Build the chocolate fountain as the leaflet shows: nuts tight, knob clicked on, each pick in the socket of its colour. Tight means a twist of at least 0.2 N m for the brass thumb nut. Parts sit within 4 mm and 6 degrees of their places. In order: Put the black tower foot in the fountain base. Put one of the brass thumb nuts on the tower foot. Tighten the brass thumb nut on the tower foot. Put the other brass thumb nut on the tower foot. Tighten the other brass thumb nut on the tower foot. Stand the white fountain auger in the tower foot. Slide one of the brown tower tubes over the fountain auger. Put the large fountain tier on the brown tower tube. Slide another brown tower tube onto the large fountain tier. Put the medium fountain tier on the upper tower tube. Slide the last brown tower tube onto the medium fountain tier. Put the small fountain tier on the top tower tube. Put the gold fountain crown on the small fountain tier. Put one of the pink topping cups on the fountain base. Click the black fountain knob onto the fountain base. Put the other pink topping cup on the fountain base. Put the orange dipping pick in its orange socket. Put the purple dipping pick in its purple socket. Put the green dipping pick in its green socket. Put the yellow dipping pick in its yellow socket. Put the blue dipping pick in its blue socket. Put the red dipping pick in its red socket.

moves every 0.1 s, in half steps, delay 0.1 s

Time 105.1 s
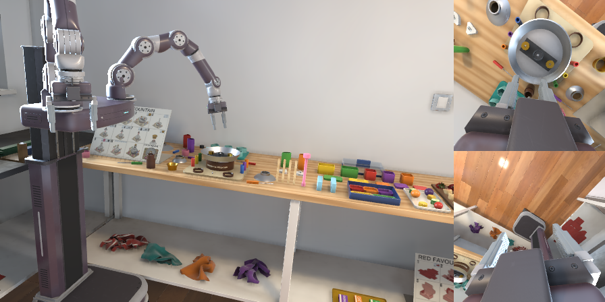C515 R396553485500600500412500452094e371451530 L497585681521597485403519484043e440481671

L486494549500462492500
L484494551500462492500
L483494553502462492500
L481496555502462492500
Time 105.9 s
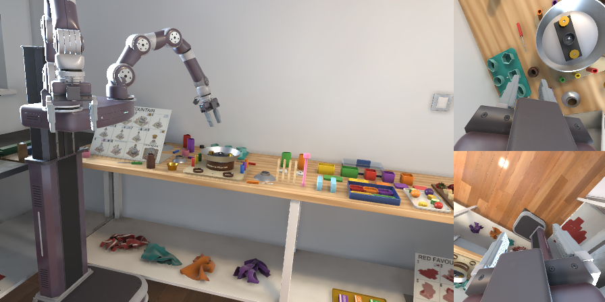C515 R396553485500600500412500452094e371451530 L491584703537593501429529435043e432478678

L469496560504462494500
L467494560506462494500
L465492562506462496500
L463492562506462496500
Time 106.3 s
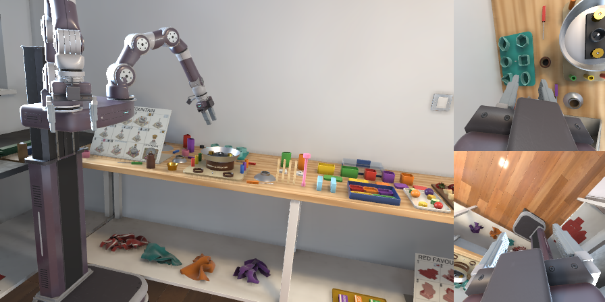C515 R396553485500600500412500452094e371451530 L486583716539591514452533419043e428477681

L459494560506462496500
L455494560508462496500
L453492558508462496500
L449492557508462496500
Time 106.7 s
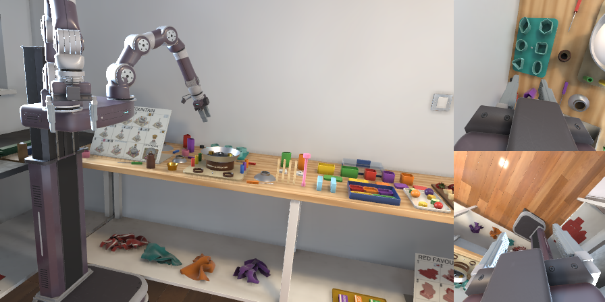C515 R396553485500600500413500452094e371451530 L478582729537589528477538410043e426476685

L447492557508460496500
L445492555508460498500
L440492553508462498500
L438490551508462498500
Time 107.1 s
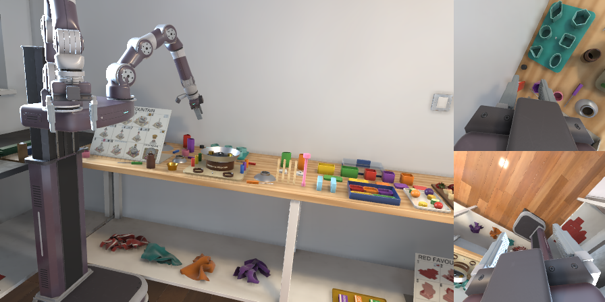C515 R395553485500600500412500452094e371451530 L467580743528585544508543410043e424473689

L434488549510462498500
L432488547510462498500
L430488545510462498500
L428488544508460500500
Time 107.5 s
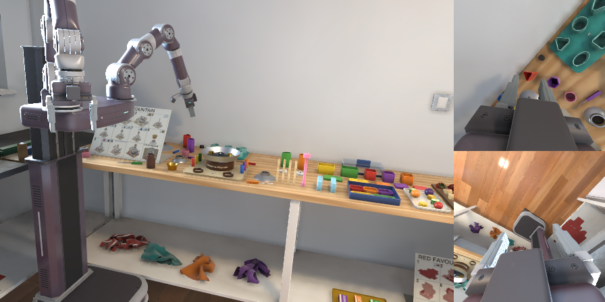C515 R395553485500600500412500452094e371451530 L455578752518582554529547417043e420473692

L428488540508460500500
L426486536510462500500
L426486534510462500500
L423484530510460500500
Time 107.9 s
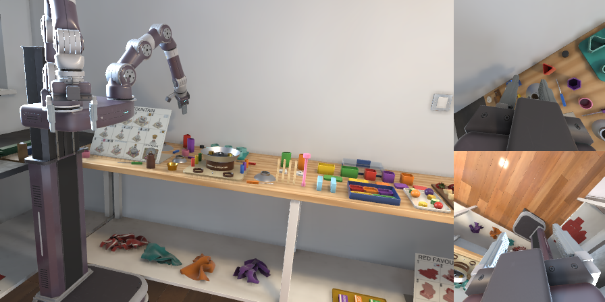C515 R395553485500600500412500452094e371451530 L438576763501578562554552434043e417473695

L421484528510460502500
L421484524510462502500
L421484520510462502500
L421484518510462502500
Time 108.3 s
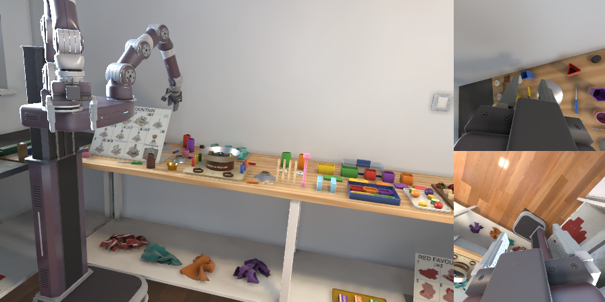C515 R395553485500600500412500452094e371451530 L424573768485575565569555452043e413473698

L419484514510462502500
L418484510510460502500
L420482506510460502500
L420482502510462502500
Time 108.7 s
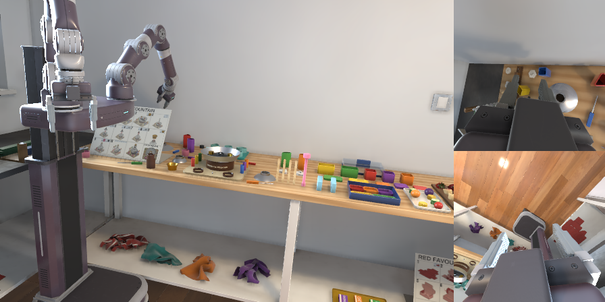C515 R395553485500600500412500452094e371451530 L405570772465570563579558480043e409473700

L422484500510462502500
L422484496510462504500
L424484492510462504500
L425482490510462502500
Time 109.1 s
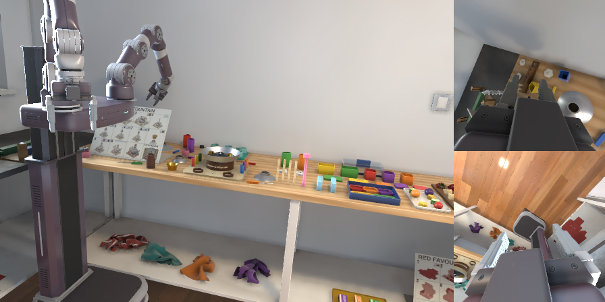C515 R395553485500600500412500452094e371451530 L389567772447565555580559507043e405474702

L427482488510460502500
L429482485510460504500
L431484481510462504500
L433484479510462504500
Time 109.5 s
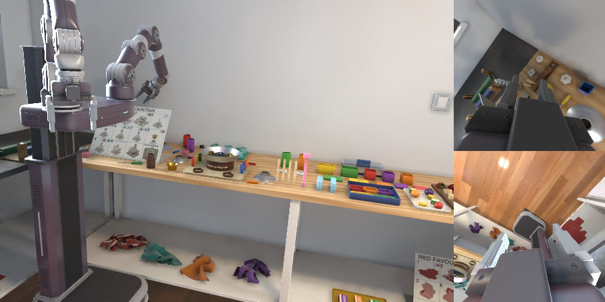C515 R395553485500600500412500452094e371451530 L373563770433561542574559533043e400475705

L435484477510462504500
L437484475510462504500
L439484473510462504500
L443484473510462504500
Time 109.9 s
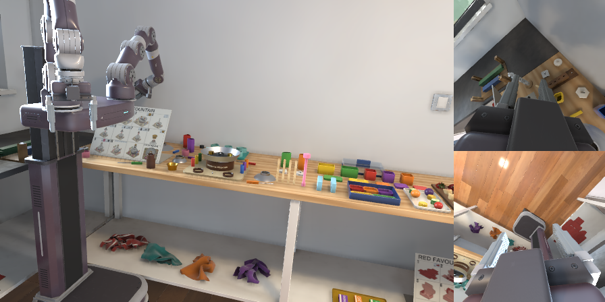C515 R395553485500600500412500452094e371451530 L359561766422557526560557556043e396476707

L445486471510462502500
L449488470510462502500
L451488470510462504500
L455488470510462504500
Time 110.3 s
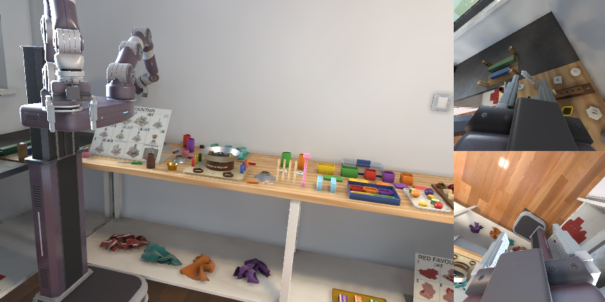C515 R395553485500600500413500452094e371451530 L349558761417555510544553572043e390477708

L456488470512462501500
L458490470512462501500
L461490472512462501500
L463492472510462502500
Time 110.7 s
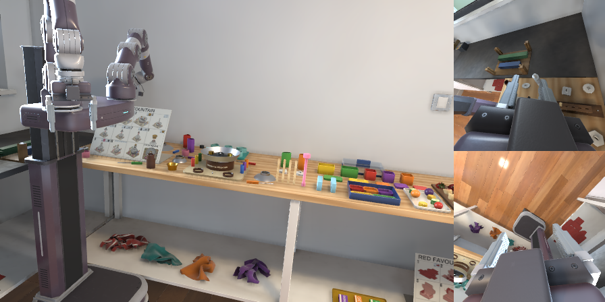C515 R395553485500600500412500452094e371451530 L338556754416554489518546587043e385479710

L467492474512462501500
L469492475512462503500
L469496477514464503500
L471498479514464501500
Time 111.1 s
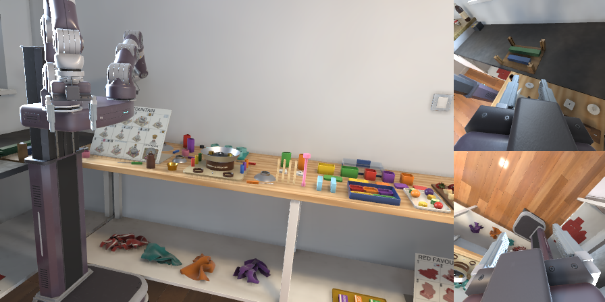C515 R395553485500600500412500452094e371451530 L331555749421555471492538592043e379482712

L473498483516464501500
L475500487516466501500
L484500491510480502500
hold
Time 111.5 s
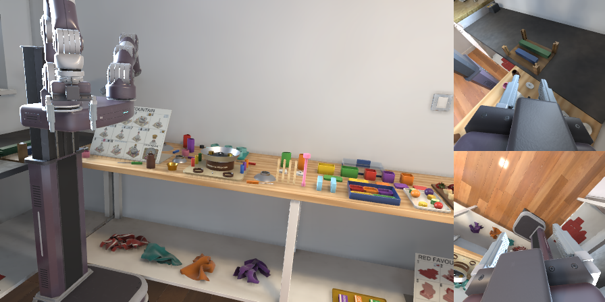C515 R395553485500600500412500452094e371451530 L326555746429557459471529591043e373485713

L502498496500500500500
hold
L500498498500498500500
L490500496508486500500
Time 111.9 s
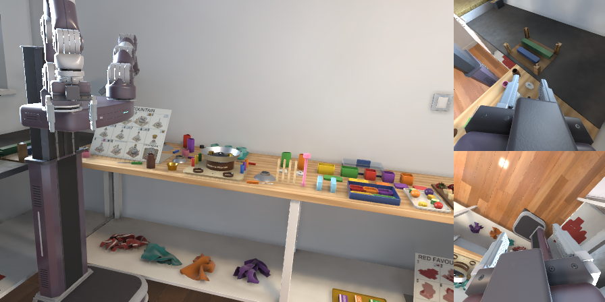C515 R395553485500600500412500452094e371451530 L324555746432558456465527590043e372486713

L480506495516474501500
L474512497520468503500
L474518501520466503500
L474528507522468503500
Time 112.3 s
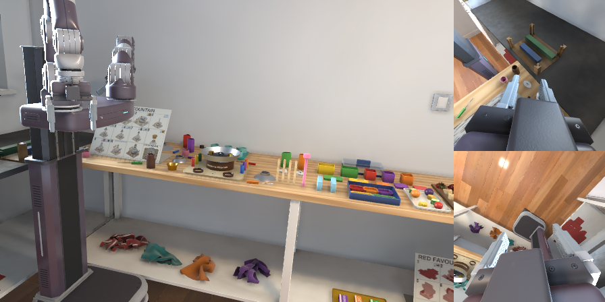C515 R395553485500600500413500452094e371451530 L321556745437561452454520587043e368489714

L475540511524470503500
L477558513522476503500
L483572513516482503500
L490568508510490504500
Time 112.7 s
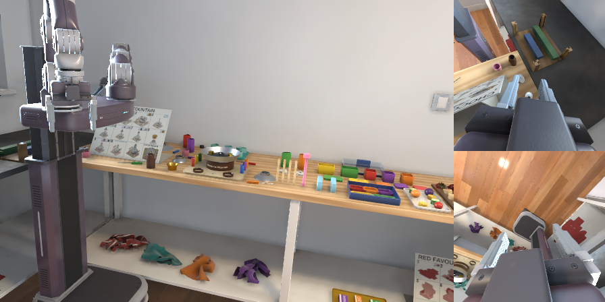C515 R395553485500600500412500452094e371451530 L315565748448569449433505574043e362499717

L496556502506496502500
L500536500
L502520498
hold
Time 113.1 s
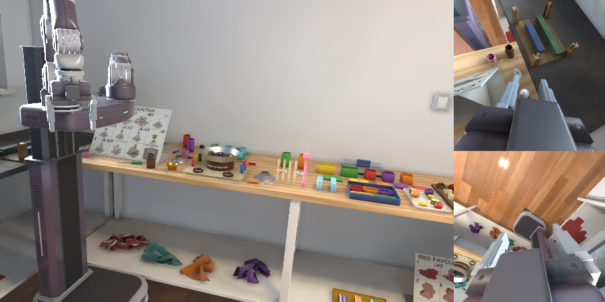C515 R395553485500600500412500452094e371451530 L314577750450571450429501571043e360508719

hold
hold
hold
hold
L504498496
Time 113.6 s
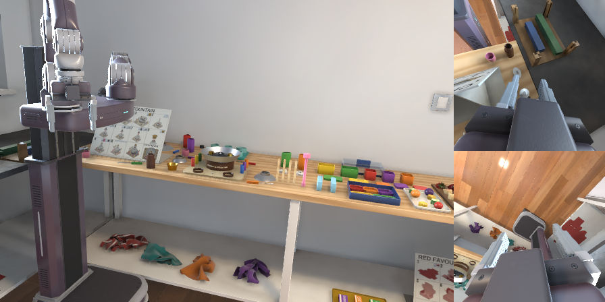C515 R395553485500600500413500452094e371451530 L314578750450571450430500571043e360509719

L506498494
hold
hold
hold
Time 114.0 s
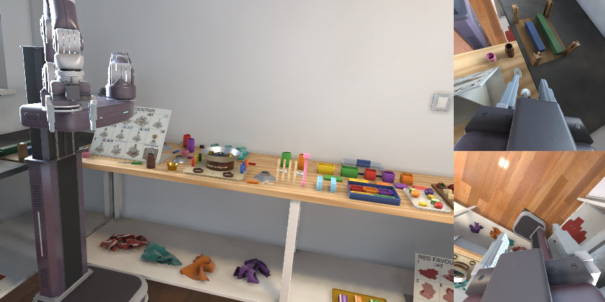C515 R395553485500600500412500452094e371451530 L314579749450571450430500571043e360508719

L508506506
L515514511
L514526509
L508534504
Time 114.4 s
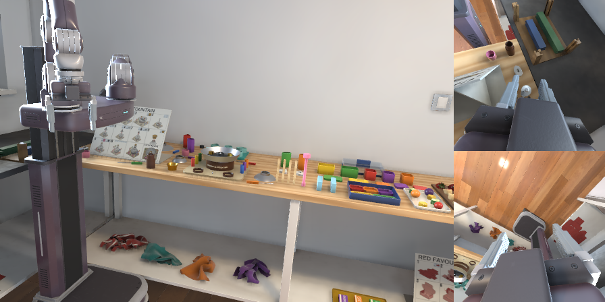C515 R395553485500600500412500452094e371451530 L316581751450571450430500571043e361511720

L504542498
L502542498
L502542498
L502540498
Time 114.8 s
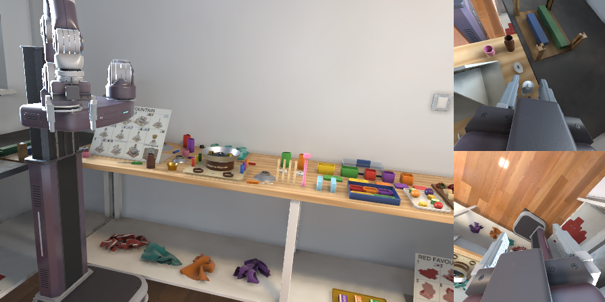C515 R395553485500600500413500452094e371451530 L316589751450571450430501571043e361518721

L500532498
L500520498
L502508498
L502502498
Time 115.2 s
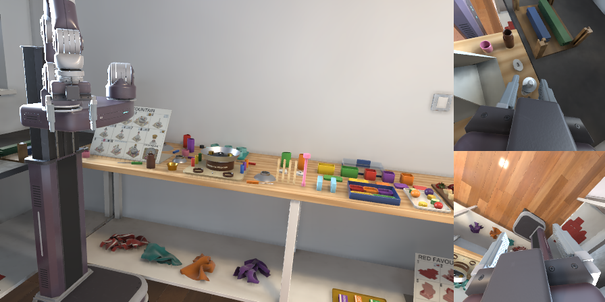C515 R395553485500600500412500452094e371451530 L316596751450571450430501571043e361525721

hold
L500498498500500502477
hold
L502496498
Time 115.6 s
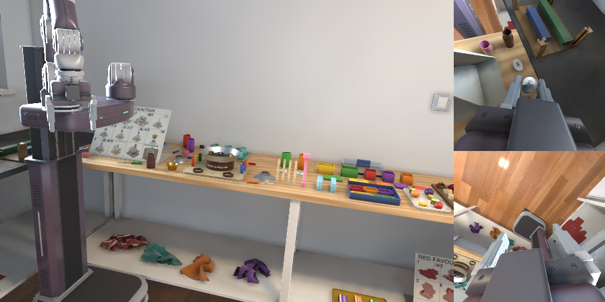C515 R395553485500600500412500452094e371451530 L316596751449570450430500571027e361525721

hold
hold
L502498498500500500493
hold
hold
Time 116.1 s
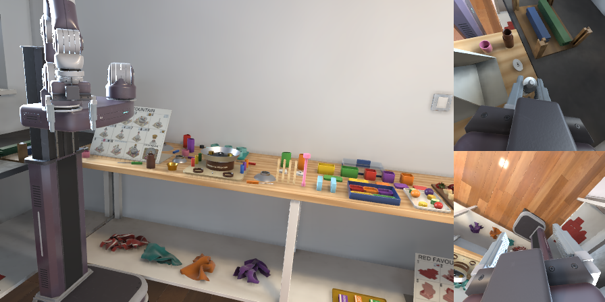C515 R395553485500600500412500452094e371451530 L316596751449570450430500571027e362525721

hold
L500486498
L500470498
L502444498502504500500
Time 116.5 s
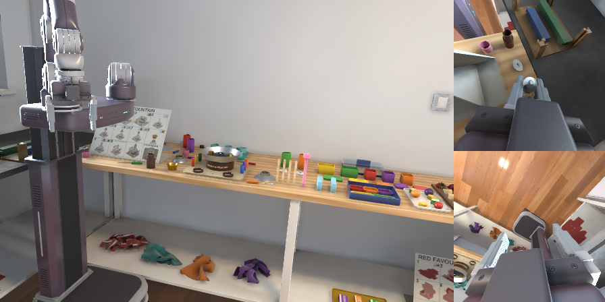C515 R395553485500600500412500452094e371451530 L316595751449570450430500571027e362525721

L504422500500510502500
L510400506500522506500
L521392511500532510500
L539390516502536510500
